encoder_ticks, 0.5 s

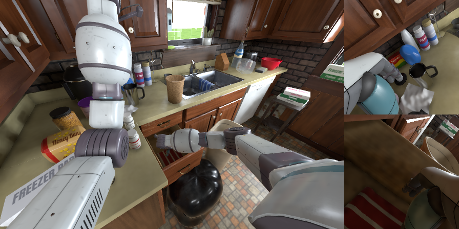R joints 70 40 -78 80 30 -91 132, 696 -362 580, 1 0 -100, 10 -100 0, 119, tips 21 -14 152, 30 130 154, 6 130 154. L joints 94 -23 -13 79 -14 -115 18, 819 -145 1272, 0 0 -100, -100 0 0, 119, tips 21 13 152, 30 -130 154, 6 -130 154. Torso joints 459. Camera 201 -45 1429, 67 -41 -62, -52 -86 0
2846,2506,1165,2954,2386,1016,3555,119,21,-14,152,30,130,154,6,130,154,3116,1781,1899,2945,1894,738,2254,119,21,13,152,30,-130,154,6,-130,154,459

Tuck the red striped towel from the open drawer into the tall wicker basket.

2826,2425,1164,2784,2384,1079,3583,119,21,-14,152,30,130,154,6,130,155,3116,1780,1898,2946,1893,737,2254,119,21,13,152,30,-130,154,6,-130,154,458
